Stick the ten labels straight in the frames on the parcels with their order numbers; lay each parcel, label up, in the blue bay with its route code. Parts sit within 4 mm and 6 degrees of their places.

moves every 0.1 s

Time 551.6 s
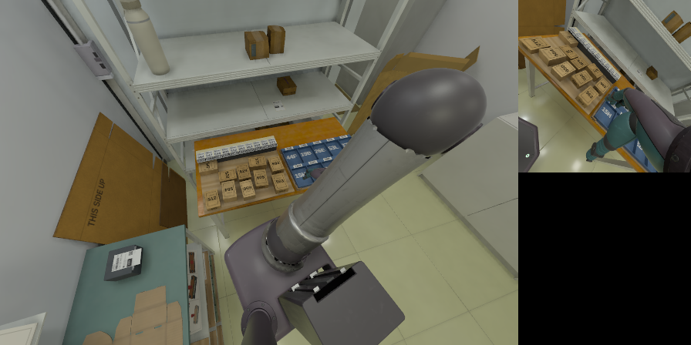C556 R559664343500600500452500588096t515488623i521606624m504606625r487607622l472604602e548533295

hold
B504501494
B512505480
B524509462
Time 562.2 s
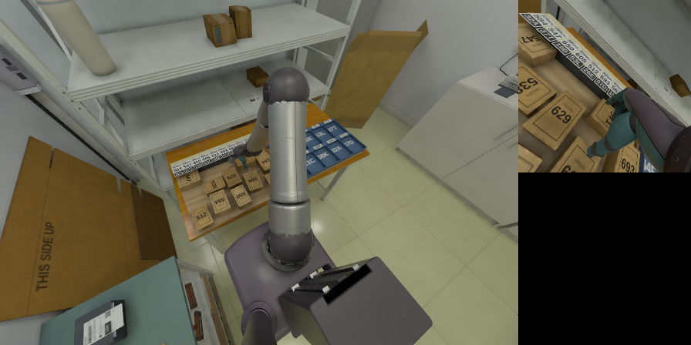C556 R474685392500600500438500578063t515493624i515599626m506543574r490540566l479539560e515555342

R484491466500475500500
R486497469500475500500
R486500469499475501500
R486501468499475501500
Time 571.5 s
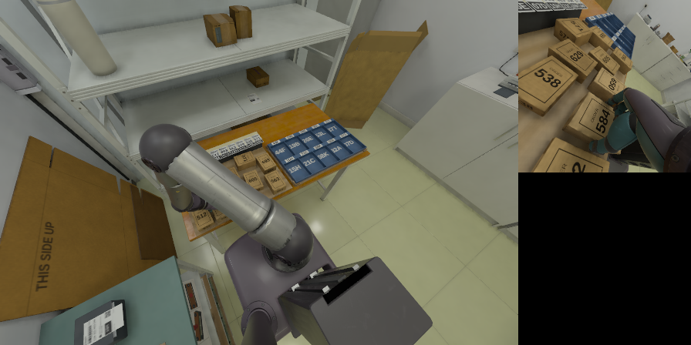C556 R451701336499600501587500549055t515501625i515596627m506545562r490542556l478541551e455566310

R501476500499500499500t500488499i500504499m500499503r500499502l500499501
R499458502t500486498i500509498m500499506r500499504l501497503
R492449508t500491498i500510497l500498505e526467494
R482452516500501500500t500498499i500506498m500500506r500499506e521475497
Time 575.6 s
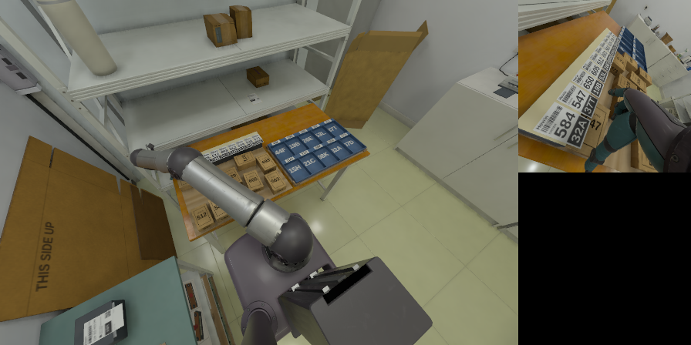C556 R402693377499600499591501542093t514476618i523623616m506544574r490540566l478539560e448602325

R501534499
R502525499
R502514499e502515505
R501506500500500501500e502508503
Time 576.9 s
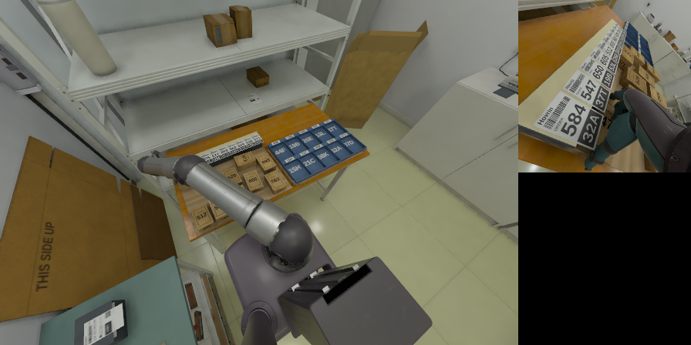C556 R402704377499600499591502542085t515478619i516613621m506544574r490540566l478539560e448610327

Ri501487505
R502500499t498517506m500500497r500500497l501500497
R502499499m500500497r500500497l500500497
R504498495500496500500
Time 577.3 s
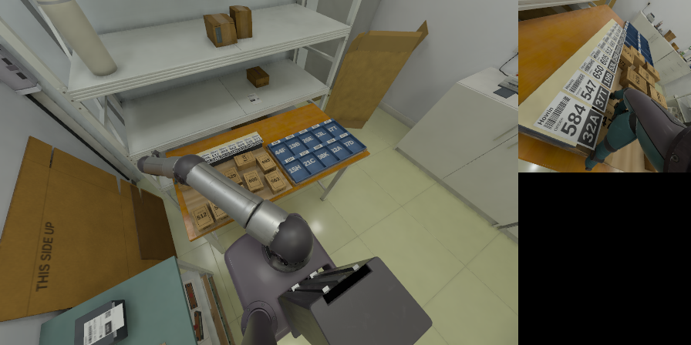C556 R402704377498600499591502542085t514479619i517613621m506544570r490540562l479539556e448610327

R507498489500488500500t497517506m500500497r500500497l500501498
R510498484501481500500
R510498483501477500500m500500497r500501498l500501499
R508499484500475500500
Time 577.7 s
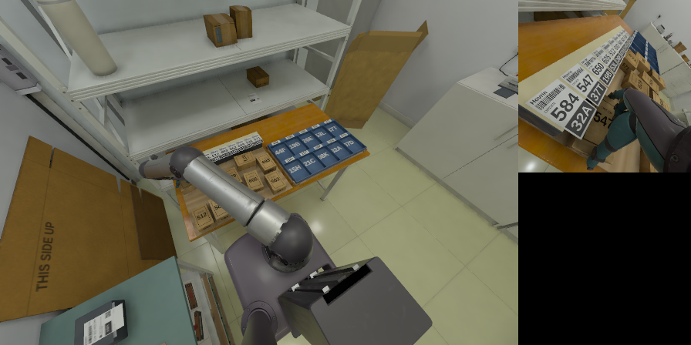C556 R404703373498600499582502557084t511480620i518614620m506544567r490540559l479540554e449599326

R505499486500475499500
R504499486500475499500t501516505m500500499r499501499l500501499e501475490
R504499486500475500500e501475489
R505499486500475500500
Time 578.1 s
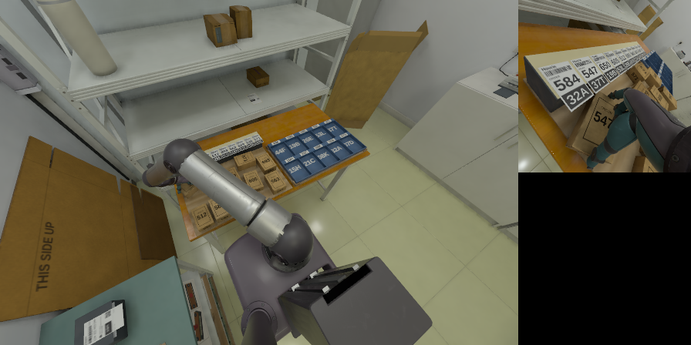C556 R406703368499600499563502578083t512481620i518614620m506544565r490541558l478541553e450589324

R505499485500475500500t500516505r500501499
R505499485500475500500
R504499485500475500500
R504499486500475500500
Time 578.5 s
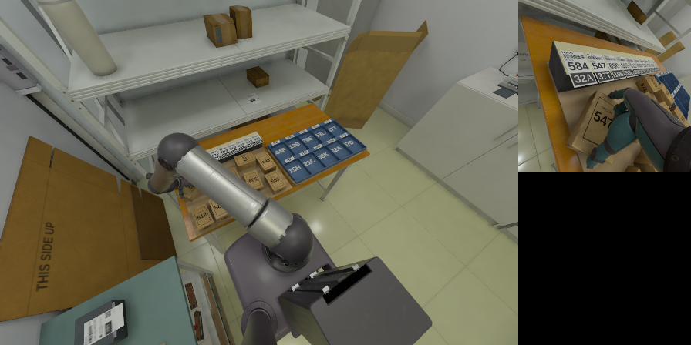C556 R407703364500600498537502593083t512481620i518614620m506544565r490542558l478541552e452582321

R504499486500475500500
R505499487500475500500
R504499488500475501500
R504499489500476501500
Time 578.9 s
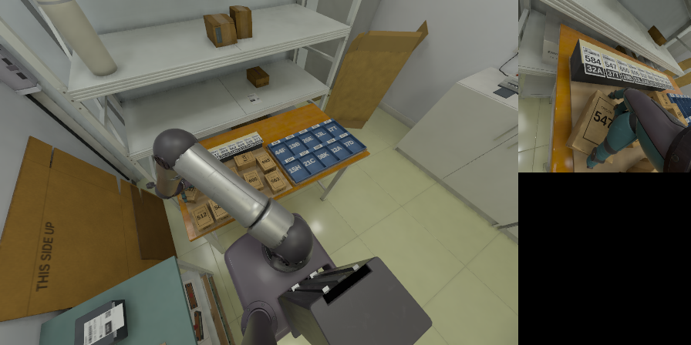C556 R408703360500600498509502600083t512481620i518614620m506544565r490542558l478541552e453576318

R505499490500476500500e500488488
R505499490500475500500
R505499492500475500500
R505499492500475500500
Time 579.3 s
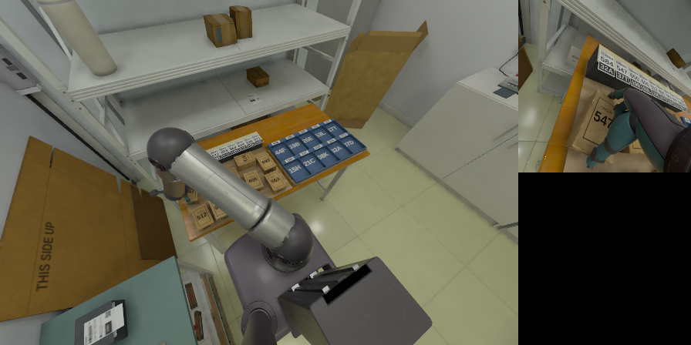C556 R409703357500600498484502599083t512481620i518614620m506544565r490542558l478541552e453572314

R505499493500476500500
R504499493500480500500
R504500496500487500500
R502500498
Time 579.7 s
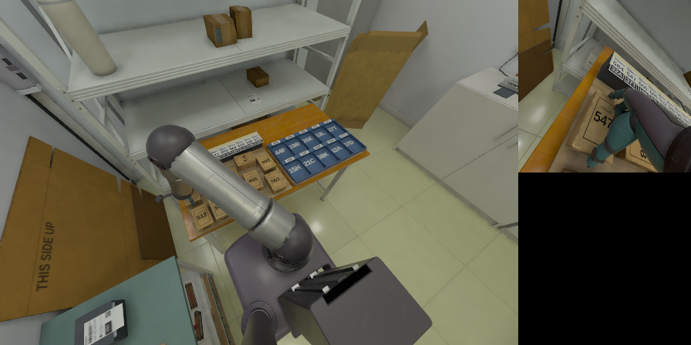C556 R410703355501600499459502591083t512481620i518614620m506544565r490542558l478541552e454570314

hold
hold
hold
Rt498496498i501501499
hold
